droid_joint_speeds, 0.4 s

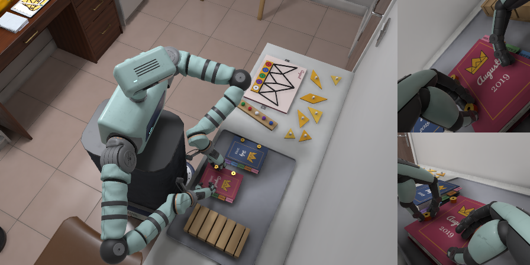R joints 41 80 -63 135 31 -23 104, 373 -126 47, -15 69 -71, 97 22 1, 23, tips 13 22 104, 20 57 105, 5 58 105. L joints 98 27 -96 122 76 -106 152, 389 -31 46, 0 0 -100, -99 11 0, 9, tips 13 -28 104, 20 -49 104, 5 -50 105. Torso joints 189. Base. Camera 547 -639 1438, -18 46 -87, 94 33 -2

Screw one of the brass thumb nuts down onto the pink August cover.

[0.00, 0.00, 0.00, 0.00, 0.00, 0.00, 0.00, 0.69, 0.000, 0.000, 0.000, 0.000, 0.000, 0.000, 0.000, 0.000, 0.000, -0.16, 0.40, 0.03, 0.14, -0.74, 1.10, -1.63, 1.00, -0.003, 0.002, -0.001, -0.002, 0.002, 0.000, 0.000, 0.000, 0.000, 0.001, 0.000, 0.000, 0.000]
